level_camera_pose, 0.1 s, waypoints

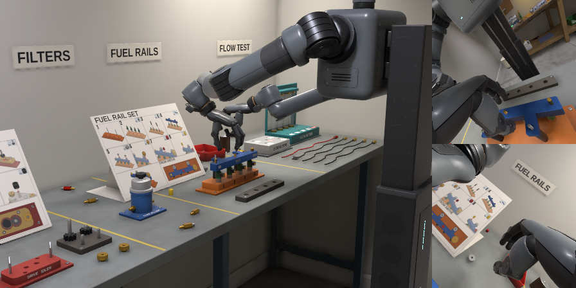R 40 380 2003, -34 93 15, -85 -37 37, 37, tips 17 20 124, 26 74 125, 6 74 125, -13 40 67. L 44 401 1813, 13 99 -3, -96 13 24, 46, tips 17 -15 124, 26 -78 125, 6 -78 124, -13 -40 67. Base. Camera 544, 0 21 98, 100 0 0
R510595751466593515415463537037t500500500i500500500m500500500r500500500 L511600703513599497404513524046t500500500i500500500m500500500r500500500 B500500500

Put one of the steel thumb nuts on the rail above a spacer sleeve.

R490619750495600502408495538037 L503597699527596505405528484046
